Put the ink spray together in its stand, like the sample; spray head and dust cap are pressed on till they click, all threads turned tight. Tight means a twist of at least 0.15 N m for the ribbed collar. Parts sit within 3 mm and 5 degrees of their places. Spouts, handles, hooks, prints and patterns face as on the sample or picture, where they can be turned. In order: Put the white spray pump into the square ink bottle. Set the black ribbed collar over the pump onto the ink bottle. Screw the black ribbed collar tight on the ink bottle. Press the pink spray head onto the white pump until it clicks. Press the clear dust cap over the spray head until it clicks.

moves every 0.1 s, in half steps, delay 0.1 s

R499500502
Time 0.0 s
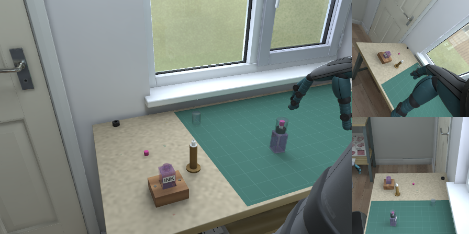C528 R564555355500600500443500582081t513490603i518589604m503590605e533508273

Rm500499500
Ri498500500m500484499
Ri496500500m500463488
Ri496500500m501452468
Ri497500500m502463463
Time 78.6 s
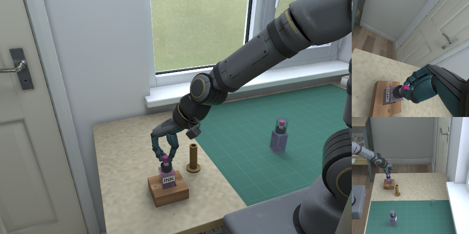C528 R491599385501600500405501531007t516527604i520548606m505545605e570506343

hold
Rt498516495m500495498
hold
hold
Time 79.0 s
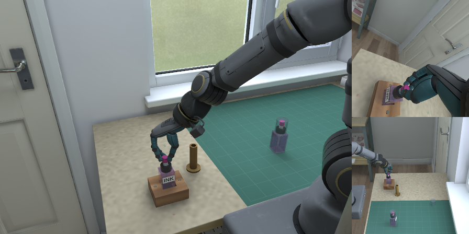C528 R491598385500600500404500527007t515527605i520548606m505545606e569506344

Rt499509498i499493498m500498499
Rt501501500i500499500m500500499
Rt501499500i500501500m500501500
Rt501499500i499502500m500501500
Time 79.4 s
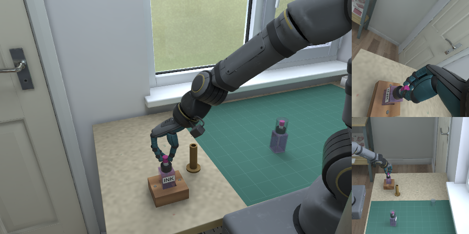C528 R491598384500600500404500527010t515525605i521549606m505546606e569506344

Rt500498499i499503500m500502500
Ri500503500m500503500
Rt499492499i500510499m500513499
Rt498489500i500512499m500517499
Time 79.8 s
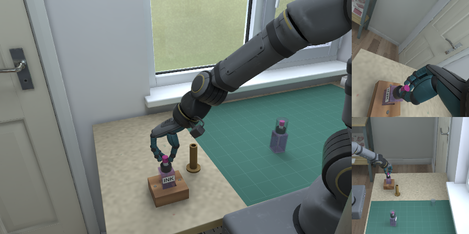C528 R491599384500600500404500527021t515521604i520555606m505554605e569506344

Rt498492500i500509499m500512499
Rt498498500m500505500
hold
hold
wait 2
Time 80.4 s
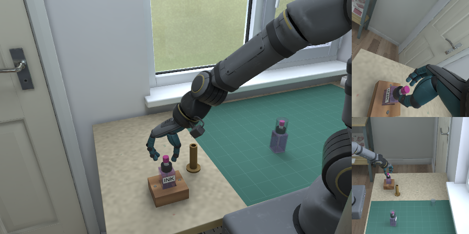C528 R491599384500600500404500527033t513517604i520562605m505562605e569506344

R502496501
R502488501
R502484501
R503482500
R503486500
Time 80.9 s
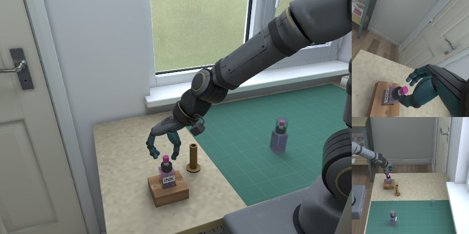C528 R491597384500600500404500527033t513517604i520562605m505562605e571506343

R500490500
hold
hold
R502498501
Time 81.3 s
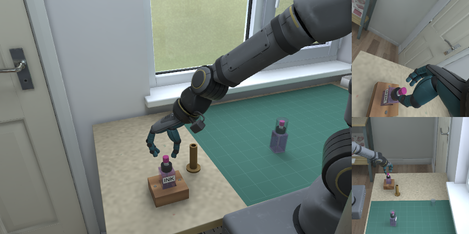C528 R491595384500600500404500527033t513517604i520562605m505562605e571506343

hold
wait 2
R506502519t500497500i500503500m500503500
R513506544500502500500t500492500i500507500m500508500
R522512578500504500500i500507500
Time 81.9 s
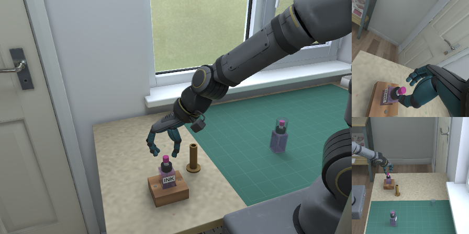C528 R492596387500600500404500528038t513514604i520565605m505565605e571506343

R531516607500508500500
R535518628500510500500
R538520634500512500500
R538520637500512500500
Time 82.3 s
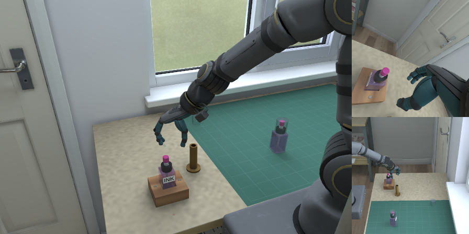C528 R497598405501600500405501532048t513509604i520569605m505570605e564508350

R540520636502514501500e452526562
R540520636502516501500
R540520636502516501500
R540520636500516500500
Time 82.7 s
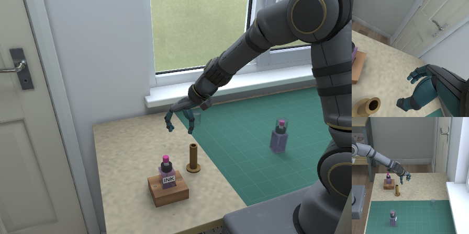C528 R503602428500600500408500540048t513509604i520569605m505570605e556512361

R540522636500516500500
R540522636500514500500
R540520636503514500500
R540520636503514500500
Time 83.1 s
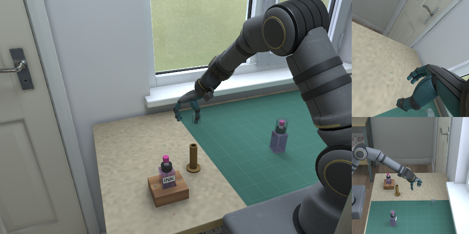C528 R510606453501600499412501548048t513509604i520569605m505570605e552522374

R538520634502512501500
R537520629502510501500
R536518620502508501500
R527514594
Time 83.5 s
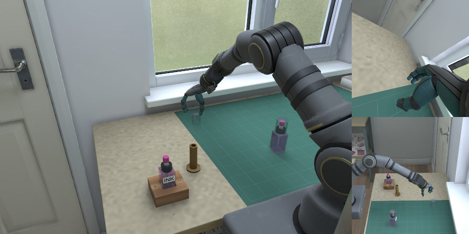C528 R516609475501600500415501553048t513509604i520569605m505570605e551536388

R519510566500504500500
R510504537
hold
R502500507
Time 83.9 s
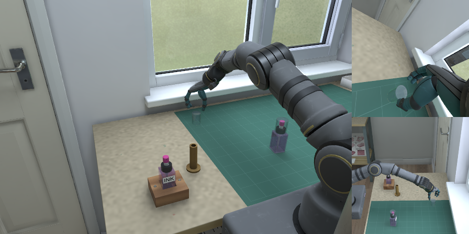C528 R518610481501600499416501554048t513509604i520569605m505570605e553545394

hold
hold
hold
R503510500
R503522500
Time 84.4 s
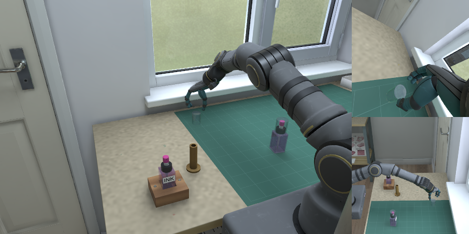C528 R518611481501600500416501554048t513509604i520569605m505570605e553545395

R503534500
R503538500t500504500i500497500m500497500
R503536500t500506500i500495500m500495500
R502528501i500495500
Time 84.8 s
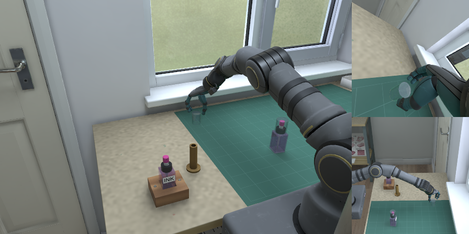C528 R518617481501600499416501554043t513512604i520567605m505568605e553547396

R500516500t500505500i500495500m500495500
Rt500504500i500495500m500495500
Ri500495500m500495500
Rt500503500i500495500m500495500
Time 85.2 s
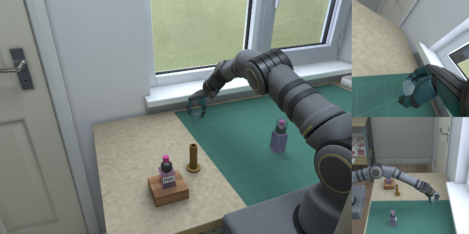C528 R518619481501600499416501554033t513516604i520561605m505562605e553548396

Rt500499500i499500500m500495500
Ri500501500m500498500
Rt500508499i499497499m500498499
Rt501517497i499492499m500495498
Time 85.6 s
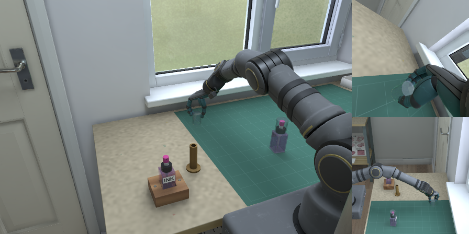C528 R518619481501600499416501554031t513516604i520560605m505559605e553548396

Rt501513498i500494499m500496498
Rt501513497i500493499m500494498
Rt501514497m500493498
R501498498t501516496i499491498m500492498
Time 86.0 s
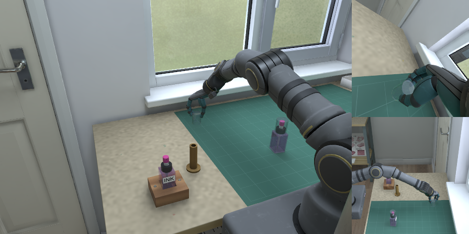C528 R518619481501600499416501554029t513518604i521560605m505559605e553548396

R499484494e493488490
R496468485502502501500t501517496i498490498m500491497e487470481
R487452453502506501500e480430456
R476444421500510500500
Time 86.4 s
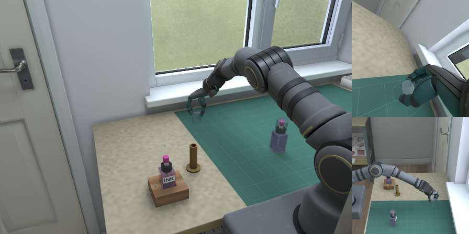C528 R517615479500600500417500555029t513518604i520559605m505559605e552543393

R470444392500514500500t501518495
R467450376498518499500t501519495i499490497m500491497
R469454370498520499500t502522494i499488497m500490497
R467456369498522499500
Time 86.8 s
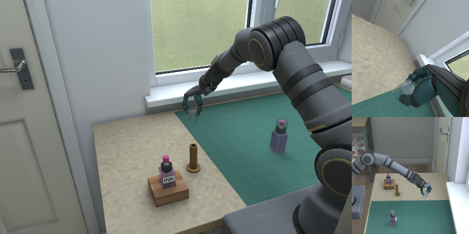C528 R511605457500600500423500564028t513518604i520559605m505559605e549525377

R467456369498522499500
R466454371500524500500i498489497
R466454371499524502500
R465454372499526502500
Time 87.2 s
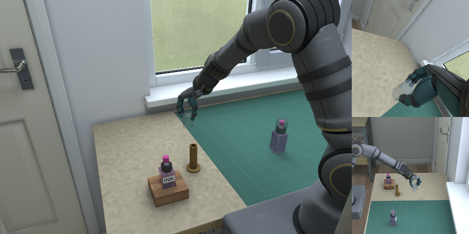C528 R506598438500600501431500573028t513518604i520559605m506559605e553513358

R466456374497524500500
R467456376498524499500
R469458383498522499500e566476444
R470462392498520499500e585482483
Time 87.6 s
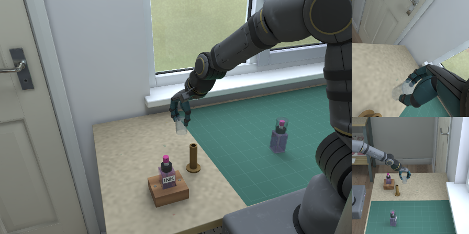C528 R500590415500600500443500582028t513518604i520559605m506559605e561507343

R471464394498520499500e595488520
R468462392500520500500e587496534
R466460388503520500500
R467466386504516501500
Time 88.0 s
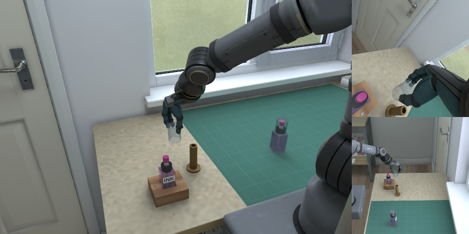C528 R495585396501600499452501588028t513518604i520559605m506559605e575506347

R473484401502512501500
R482506433
R490516466
R497516488
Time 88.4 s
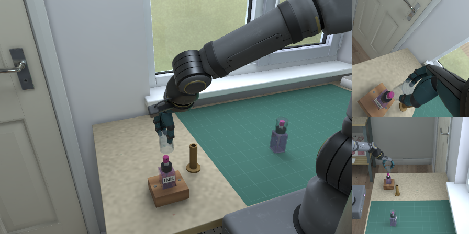C528 R492585385500600500455500589028t513518604i520559605m506559605e576506346

R500510497
hold
hold
hold
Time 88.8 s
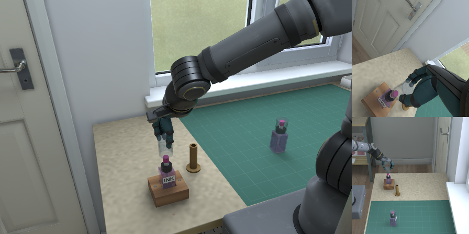C528 R492586384500600499455501589028t513518604i520559605m506559605e575506346

R502516501
R500530500t504531488i498484495m499486494
R500544500t504533487i498483495m499484494
R500546500t504534486i498481494m499483493
R502544501
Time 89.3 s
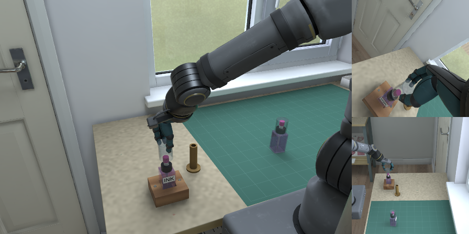C528 R492592384500600499455501589027t513519604i521559605m505558605e571506343

R503538502t504534486i497481494
R502534504
R500532503
R502530501
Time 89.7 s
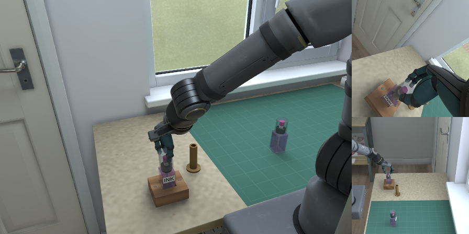C528 R492598384500600499455501589027t513519604i521559605m505558605e567506341

R502526501
R502526501
hold
hold
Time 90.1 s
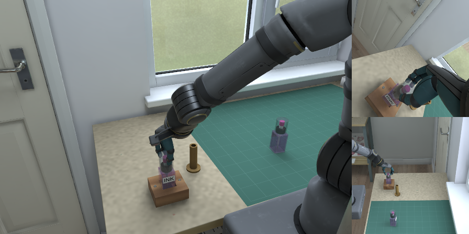C528 R492599384500600500455500589027t513518604i520558605m504558604e565506340

hold
R500514500t502527491i498487496m500488496
R500508500t501510498i499495499m500496499
R500502500t500499500i500501500m500501500
R502494501t500499500i500501500
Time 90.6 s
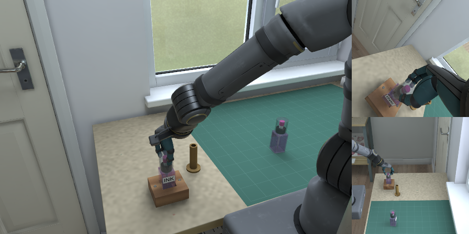C528 R492599384500600499455501589029t513517604i520559605m504558604e566506340

R503484500t500499500i500502500m500502500
R503470500t500499500i500502500m500502500
R502440497t500495499i500506500m500506500
R506416492t500490500i500511501m500512501
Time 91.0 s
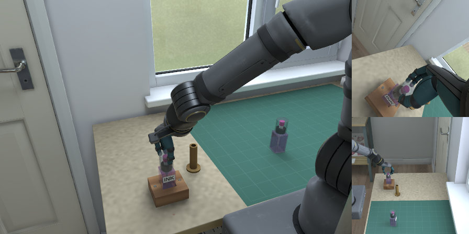C528 R492596384500600499455501589033t513515604i520561605m504561604e570506342

R516408472t500491500i500510500m501511501e581502549
R525416452t500495501m501506501e584508551
R528440448t500499500m501502500e566510541
R524464458e544510527
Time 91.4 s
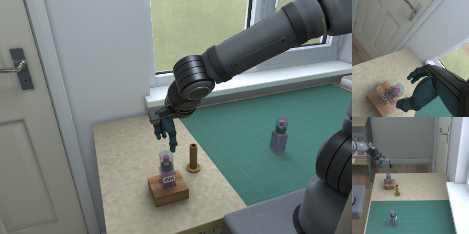C528 R494582379500600499455501589053t513506604i521571605m505571605e583507350

R515482476
R508492489
R504496495
hold
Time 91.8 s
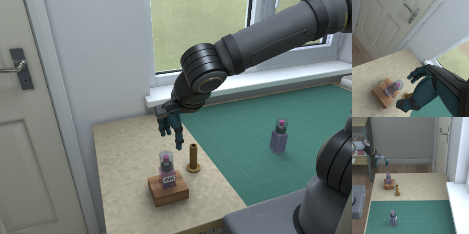C528 R497578374500600500455501589052t513507604i521572605m505572605e586508352

hold
hold
hold
hold
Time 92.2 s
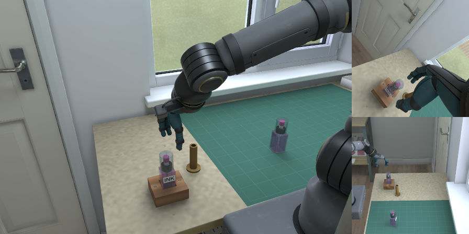C528 R497578374500600499455501589052t513507604i521572605m505572605e586508352

hold
hold
hold
hold
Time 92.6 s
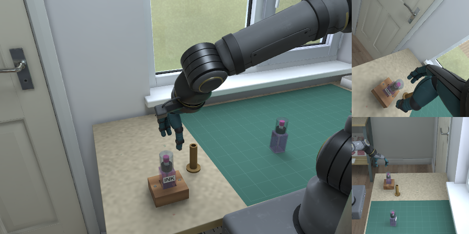C528 R497578374500600499455501589052t513507604i521572605m505572605e586508352

hold
hold
hold
hold
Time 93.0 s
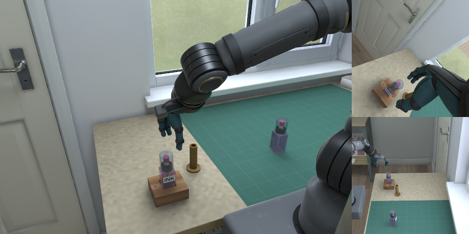C528 R497578374500600499455501589052t513507604i521572605m505572605e586508352

done
